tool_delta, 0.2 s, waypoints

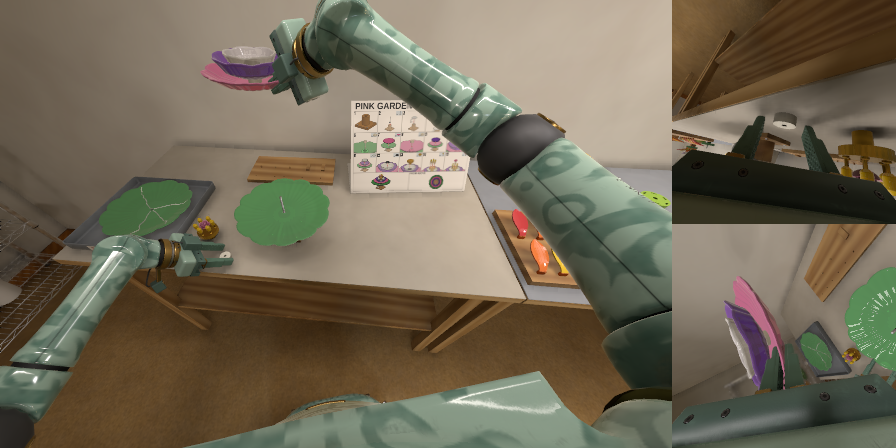R -123 163 520, -64 51 57, 36 86 -36, 4. L -315 530 347, 56 70 45, -64 1 77, 52. Base. Camera 551, 0 76 65, 100 0 0

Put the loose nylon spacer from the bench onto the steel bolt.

R499499498502500500496 L500500500500499501500 B500500500
